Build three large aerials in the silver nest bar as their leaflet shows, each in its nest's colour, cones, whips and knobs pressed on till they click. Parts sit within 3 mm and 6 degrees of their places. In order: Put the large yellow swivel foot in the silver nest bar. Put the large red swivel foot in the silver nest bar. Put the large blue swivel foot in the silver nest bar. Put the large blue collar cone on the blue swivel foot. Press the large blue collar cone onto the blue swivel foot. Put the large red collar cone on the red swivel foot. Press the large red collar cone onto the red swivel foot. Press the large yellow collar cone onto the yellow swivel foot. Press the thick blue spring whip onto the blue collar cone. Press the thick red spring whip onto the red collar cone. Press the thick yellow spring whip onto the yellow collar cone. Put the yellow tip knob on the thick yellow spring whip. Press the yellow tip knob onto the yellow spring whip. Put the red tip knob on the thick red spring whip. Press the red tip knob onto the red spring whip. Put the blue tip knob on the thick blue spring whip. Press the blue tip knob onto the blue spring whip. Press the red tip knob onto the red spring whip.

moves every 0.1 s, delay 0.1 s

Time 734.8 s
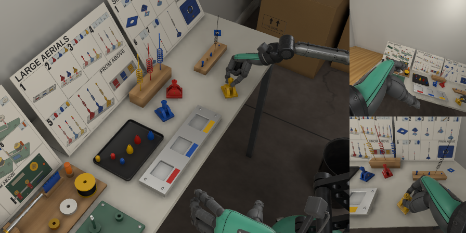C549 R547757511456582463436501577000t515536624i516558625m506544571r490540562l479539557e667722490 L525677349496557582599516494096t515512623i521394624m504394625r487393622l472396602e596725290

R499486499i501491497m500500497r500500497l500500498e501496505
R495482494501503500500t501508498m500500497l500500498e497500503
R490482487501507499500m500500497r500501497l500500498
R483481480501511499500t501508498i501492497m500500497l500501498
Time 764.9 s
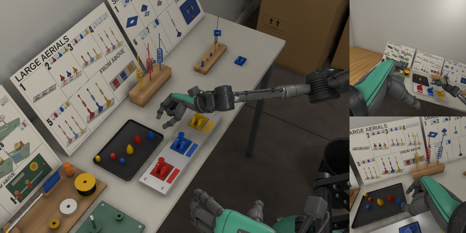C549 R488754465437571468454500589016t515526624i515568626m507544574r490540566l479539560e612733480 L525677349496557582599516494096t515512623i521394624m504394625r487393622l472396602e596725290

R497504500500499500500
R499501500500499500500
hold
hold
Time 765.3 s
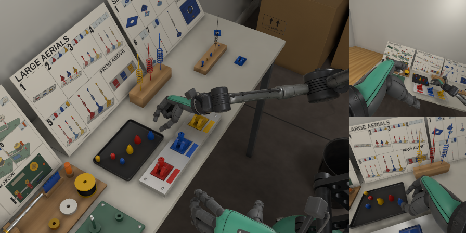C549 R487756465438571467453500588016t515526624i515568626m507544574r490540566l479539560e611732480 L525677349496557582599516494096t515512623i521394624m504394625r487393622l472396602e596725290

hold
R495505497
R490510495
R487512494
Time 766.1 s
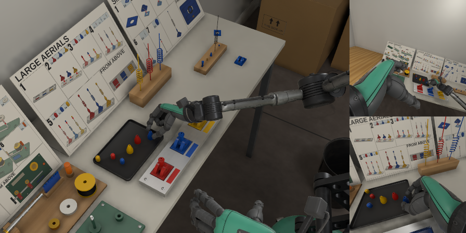C549 R481763461438571466452500588011t515528624i515564626m507544574r490540566l479539560e606733475 L524677349496557582599516494096t515512623i521394624m504394625r487393622l472396602e596725290

R499502499t500503500i501494500
Rt500503500i501494500
Rt500504500i501494500
Rt500504500i501494500
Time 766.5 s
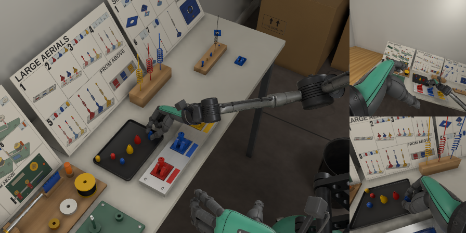C549 R480764461438571466452500588004t515532624i516558626m507544574r490540566l479539560e605733474 L525677349496557582599516494096t515512623i521394624m504394625r487393622l472396602e596725290

Rt499500500i500498499
Rt500504499i500494498m500500499r500500499l500500499
Rt501505498i501494497m500500497r500500497l500500497
Rt501506498i501495498
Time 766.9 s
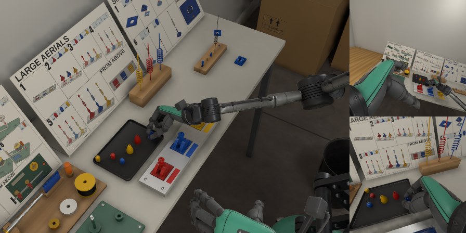C549 R480764461438571466452500588001t515534624i516554625m507544573r490540565l479539558e605733474 L525677349496557582599516494096t515512623i521394624m504394625r487393622l472396602e596725290

Rt501506498i501495498m500500497r500500497
Rt500503500i500498500l500500499
Rt499498501i499505501m500500501r500500501l500500501
Rt499493501i498510501m500500503r500500502l500500502
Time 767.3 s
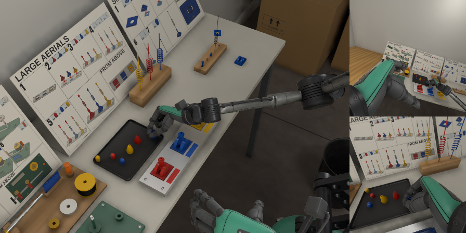C549 R480764461438571466452500588000t516538623i517551624m507544570r490540562l479539556e605733474 L525677349496557582599516494096t515512623i521394624m504394625r487393622l472396602e596725290

Rt499491501i498512501
Rt500494501i499509501m500500502r500500502l500500502
Rr500500502
hold
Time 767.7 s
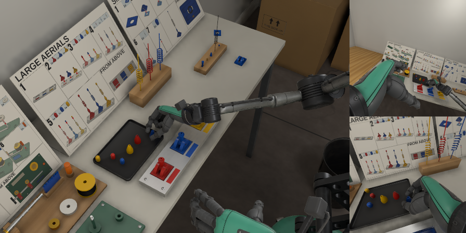C549 R480764461438571466452500588009t515530624i515563625m507544574r490540565l478539559e605733474 L525677349496557582599516494096t515512623i521394624m504394625r487393622l472396602e596725290

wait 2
R502500500
R505500501t500505500i500497500
Rt500507500i500495500
hold
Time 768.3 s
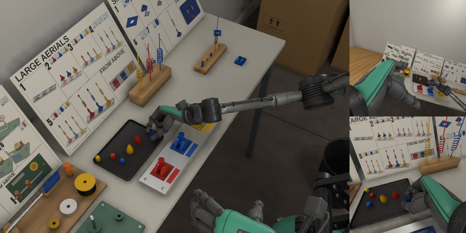C549 R481764461438571466452500588007t515532625i515562626m507544574r490540566l478539559e607733475 L525677349496557582599516494096t515512623i521394624m504394625r487393622l472396602e596725290

Rt500506500i501495500
R500500500t500505500i501495500
Rt500502500i501494500
Rt500504498i500496498
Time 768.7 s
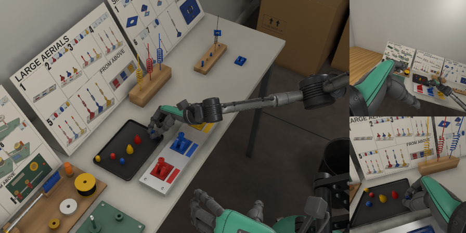C549 R482764461438571466452500588000t515537625i516558626m507544574r490540566l478539559e607733475 L525677349496557582599516494096t515512623i521394624m504394625r487393622l472396602e596725290

Rt500507497i501494497m500500497r500501498l501500498
Rr500500497
Rt500507498i501494499m500500497r500500497l501500497
Rt501508498i501493498m500500497r500500497
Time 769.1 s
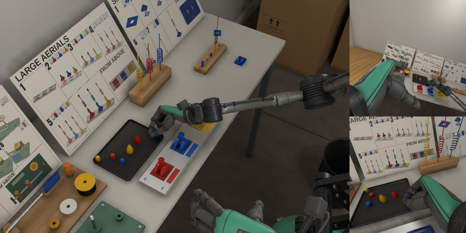C549 R482764461438571466452500588000t516541623i517553624m507544571r490540564l479539558e607733475 L525677349496557582599516494096t515512623i521394624m504394625r487393622l472396602e596725290

Rt500501501i500500501m500500503r500500503l500500502
Rt500502501i500498501
Rt500502499i500498499r500500503
Rt500506498i501492498m500500498r500501498l500500498
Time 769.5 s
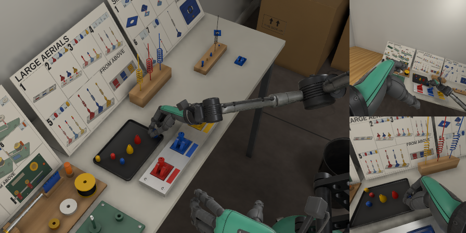C549 R482764461438571466452500588000t515541625i516554626m507544573r490540566l479539559e607733475 L525677349496557582599516494096t515512623i521394624m504394625r487393622l472396602e596725290

Rt500507497i501492497r500500497
Rm500500497r500500497
Rm500500498r500500498l501500498
Rt500501499i500499499m500500499r500500499l501500500
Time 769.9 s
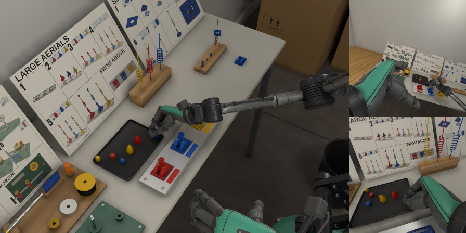C549 R482764461438571466452500588000t515541624i517552625m507544571r490540563l479539557e607733475 L525677349496557582599516494096t515512623i521394624m504394625r487393622l472396602e596725290

Rt500491500i499509500m500500502r500500502l500500502
Rt500485500i498515500m500500504
Ri498515500
Rt500491500i499509500r500500502l500500502
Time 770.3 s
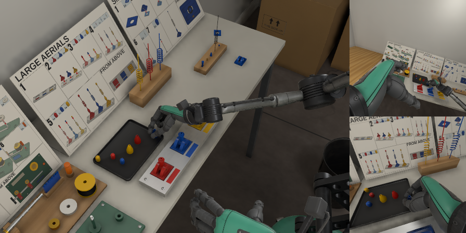C549 R482764461438571466452500588007t515531624i515562625m507544573r490540564l479539558e607733475 L525677349496557582599516494096t515512623i521394624m504394625r487393622l472396602e596725290

hold
hold
hold
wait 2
R506494502
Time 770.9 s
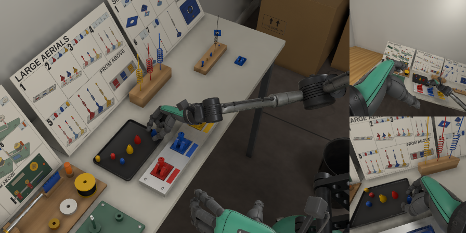C549 R482764461438571466452500588016t515525624i515568625m507544574r490540566l479539560e607733475 L525677349496557582599516494096t515512623i521394624m504394625r487393622l472396602e596725290

R511488505e509498512
R511487506500498500500
R508490505500496500500
R506492505500493499500
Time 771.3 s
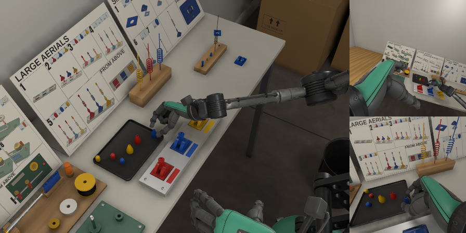C549 R485760463438571466452500588016t515525624i515568625m507544574r490540566l479539560e609733478 L525677349496557582599516494096t515512623i521394624m504394625r487393622l472396602e596725290

R505492506501490498500
R504493508502487498500
R503493509502485498500
R502494510501485498500
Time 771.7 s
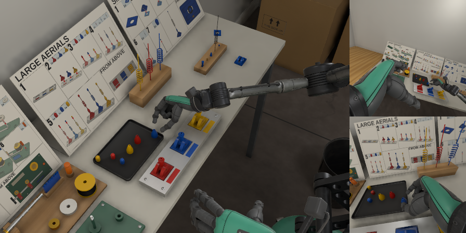C549 R487757465445573459440500580016t515525624i515568625m507544574r490540566l479539560e611729485 L524677349496557582599516494096t515512623i521394624m504394625r487393622l472396602e596725290

R500495509501487498500
R499498507501491499500
R499500504501495499500
R500501502
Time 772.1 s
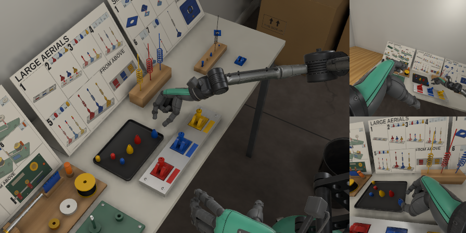C549 R488756468455575451426500567016t515525624i515568625m507544574r490540566l479539560e611723493 L525677349496557582599516494096t515512623i521394624m504394625r487393622l472396602e596725290

R500500500500499500500
hold
R500500500
hold
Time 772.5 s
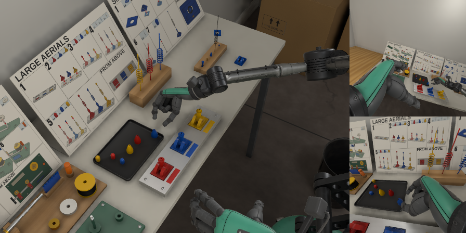C549 R488756469456575451425500566016t515525624i515568625m507544574r490540566l479539560e611723493 L525677349496557582599516494096t515512623i521394624m504394625r487393622l472396602e596725290

hold
R496505496
R493510492
R491513490
R492512491t500502500i500498500
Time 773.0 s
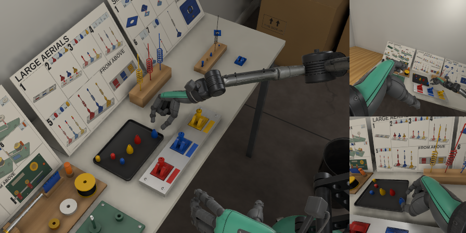C549 R485759466456575451425500566016t515525624i515568625m507544574r490540566l479539560e609724490 L525677349496557582599516494096t515512623i521394624m504394625r487393622l472396602e596725290

R493511492t500504500i500496500
R494509493
R497505496t500503500i500496500
Rt500503500i501496500
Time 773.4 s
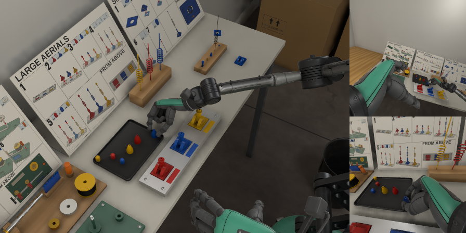C549 R483763463456575451425500566010t515529624i515564625m507544574r490540566l479539560e606725487 L525677349496557582599516494096t515512623i521394624m504394625r487393622l472396602e596725290

R500500500t500503500i501496500
Rt500503500i501496500
R500500500t500503500i500496500
Rt500503500i500496500
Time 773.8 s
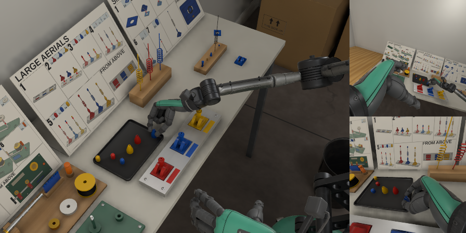C549 R483763463456575451425500566004t515532624i516559625m507544574r490540566l479539560e606726487 L525677349496557582599516494096t515512623i521394624m504394625r487393622l472396602e596725290

Rt500503500i500496500
Rt500501499i500498499
Rt500506498i501494497m500500498r500500498l500500498
Rt501511497i502490496m500500497r500500497l501500497
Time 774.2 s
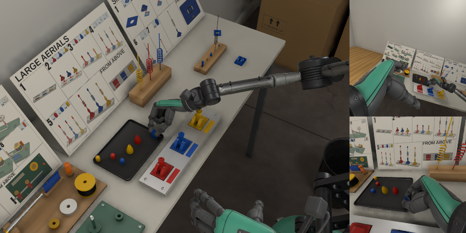C549 R483763463456575451425500566003t515533624i516557625m507544574r490540565l478539559e606726487 L525677349496557582599516494096t515512623i521394624m504394625r487393622l472396602e596725290

R500499500t501512496i502489496m500500497
R500492500m500500497r500500497l501501497
R501485500i502489496m500500497r500500497
R507480497t501511497i502488496m500500497l500500498e504495509
